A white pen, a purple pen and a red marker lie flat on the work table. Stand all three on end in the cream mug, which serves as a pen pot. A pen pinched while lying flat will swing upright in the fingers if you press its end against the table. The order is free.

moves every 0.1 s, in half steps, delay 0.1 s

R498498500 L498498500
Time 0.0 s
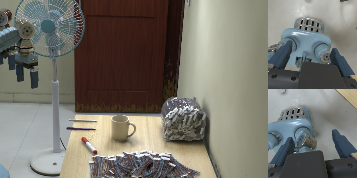C521 R396655654500600500573500431094e336635619 L358655708500600500572500431094e288635709

R512502498500498500500
R534508494498492498500
R562516488494478496500 L498496498
R584524485490462496496
R596530485486450496500
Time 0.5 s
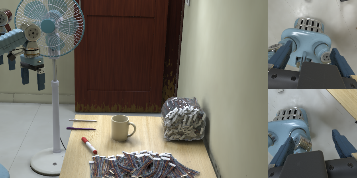C521 R404658652501600498579498438090e340635618 L358655708500600500572500431094e288635709

R598534485484446494485
R596538485482446494500
R594542483480446496484
R592546483480444498500
R588548485480444500495
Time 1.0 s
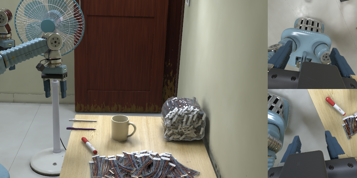C521 R428668648507599485597490480060e359636616 L358655708500600500572500431094e288635709

R586554485480444502500
R582558487478446502500
R576562487476446504500
R570566487476444504500
R560570488480452504500
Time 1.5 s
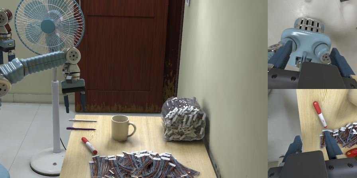C521 R449682645514595472596494528056e374639616 L358655708500600500572500431094e288635709

R546568490486466504500
R532558494492482502500
R520546496
R510528498
R502512498500500498500
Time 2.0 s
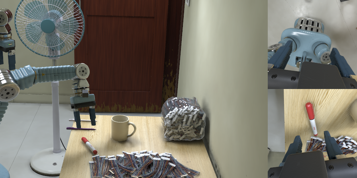C521 R459698643517593467588500547056e382642617 L358655708500600500572500431094e288635709

hold
R498496500
hold
R502496500502500500500
R516496496508500504500
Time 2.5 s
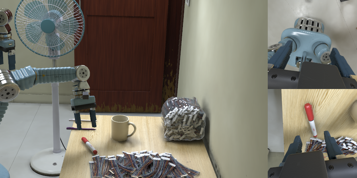C521 R459699643518593467588500547056e382643617 L358655708500600500572500431094e288635709

R534496492518500510500
R550492490532500518500 L498498500
R556488490542500522500e568542488
R556486490546500524500
R554490490548500526500
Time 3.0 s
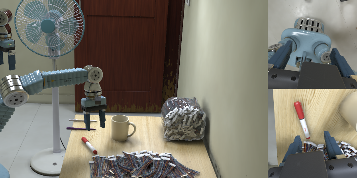C521 R469698641505599489588500547056e391647616 L358655708500600500572500431094e288635709

R550496494550498526500
R544506496548498526500
R536520496542500522500
R526532498532500518500
R516538498518500510500
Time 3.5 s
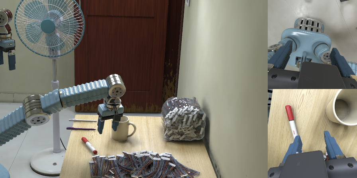C521 R481700640485595528588500548056e412666615 L358655708500600500572500431094e288635709

R510536500
R504520500502500500500
hold
hold
hold
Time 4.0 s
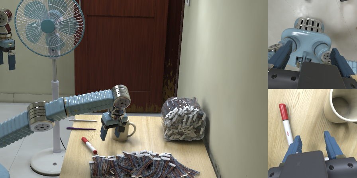C521 R483706639482593533588500548056e417672613 L358655708500600500572500431094e288635709

hold
hold
R496494500
R494494500
hold
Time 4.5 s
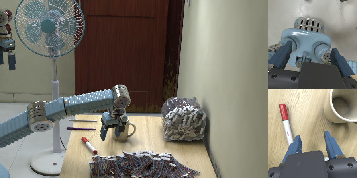C521 R483706639482593533588500548056e417672613 L358655708500600500572500431094e288635709

R496494500
hold
hold
R506492492
R510490484500498500486
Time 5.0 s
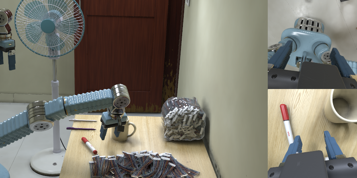C521 R483705639482593533588500548056e416671613 L358655708500600500572500431094e288635709

R510512484
R504538490
R500544496
R498532498
R498516500
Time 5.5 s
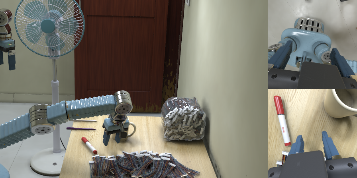C521 R485712637481593533587500549042e418674612 L358655708500600500572500431094e288635709

R498506500
R498500500
hold
hold
R498496500500500498460
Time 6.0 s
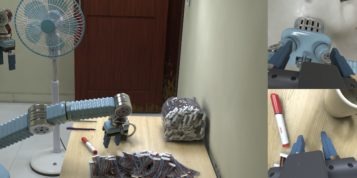C521 R485714637481593533587500549042e417674611 L358655708500600500572500431094e288635709

R498496500500500498460
R498496500500500500464
hold
hold
hold
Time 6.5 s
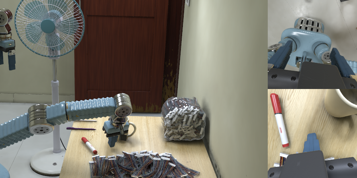C521 R485714637481593533587500549000e417674611 L358655708500600500572500431094e288635709

hold
hold
R490472498
R478450496500500500540
R452434488500502498540
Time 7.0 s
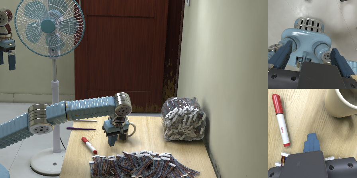C521 R484711636482593533587500549000e417674611 L358655708500600500572500431094e288635709

R426440481500502500540
R414458475500502500540
R420484479500500500540
R442510486500500500540
R464522490500500502540
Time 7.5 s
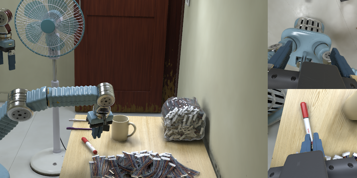C521 R468702632483593533588499548015e400657605 L358655708500600500572500431094e288635709

R484516494500502502534
R492504498
hold
hold
R498498500
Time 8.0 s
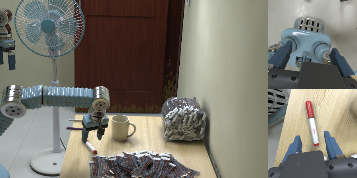C521 R465705631482593533588500547056e395653604 L358655708500600500572500431094e288635709

R506496502
R520492506
R538490510
R554488514500498500500
R564490516
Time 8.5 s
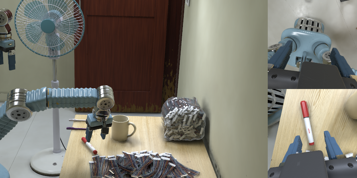C521 R470704633482593533588500547056e399657605 L358655708500600500572500431094e288635709

R568496518500498498500
R558512516500498498486
R540536512
R524546506500500500500
R510540502
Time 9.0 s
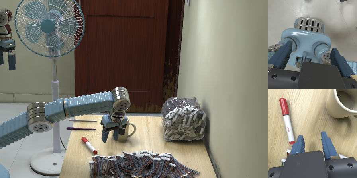C521 R484708636482593533587500549042e416672612 L358655708500600500572500431094e288635709

R502524500
R498512500
hold
R498498500
hold
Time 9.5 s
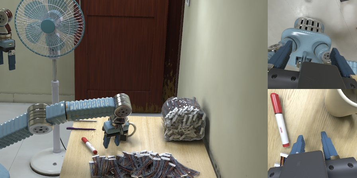C521 R485714636482593533587500548042e417673611 L358655708500600500572500431094e288635709

R498498500500500500460
R498496500500500500460
R498496500500500500466
hold
hold
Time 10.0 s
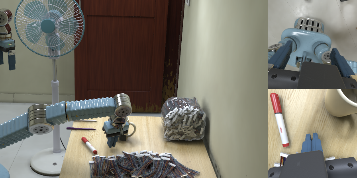C521 R485714636482593533587500548000e417674611 L358655708500600500572500431094e288635709

hold
hold
hold
R488476504
R478456510498500498510
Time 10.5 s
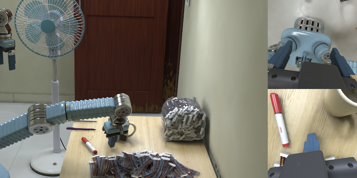C521 R485714636482593533587500548000e417674611 L358655708500600500572500431094e288635709

R462448516486500490508
R450456520472500482533e430418495
R438466522462500478500e416408501
R436474522460500478540
R436482524458498478500
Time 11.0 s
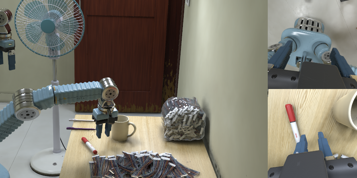C521 R474705641492599514588500548036e404659610 L358655708500600500572500431094e288635709

R436488524458498476513
R438498524458500476500
R444504520460500476500
R454510516464500480500
R464512512470500484500
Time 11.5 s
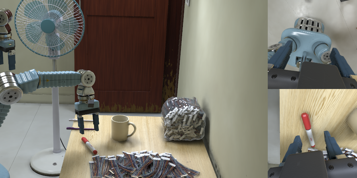C521 R460705646512597479587499549056e386645615 L358655708500600500572500431094e288635709

R476520508480500490500
R482524506490500494500
R490516504496500498500
R494504502
R498498500
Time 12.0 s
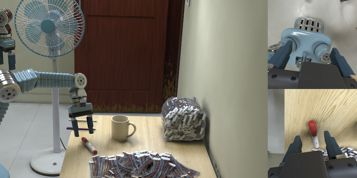C521 R456709648519593467587500549056e383643616 L358655708500600500572500431094e288635709

hold
hold
hold
R498506500500500500486
R498518502
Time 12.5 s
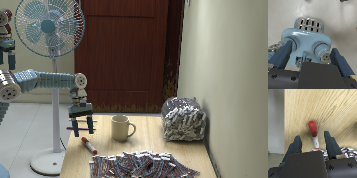C521 R456710648519593467587500549056e383643616 L358655708500600500572500431094e288635709

R498530502
R498534502
R498528500
R498516500
hold
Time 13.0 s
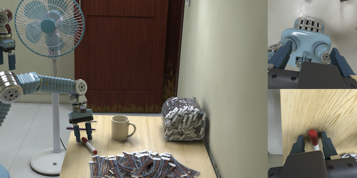C521 R456717648518593467587500549042e385644616 L358655708500600500572500431094e288635709

hold
R498498500500500500460
R498498500500500500460
R500498500500500500460
R500498500
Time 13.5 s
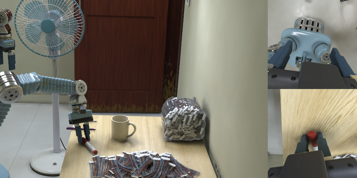C521 R455717648518593467587500549020e386644616 L358655708500600500572500431094e288635709

hold
hold
hold
hold
R500472500
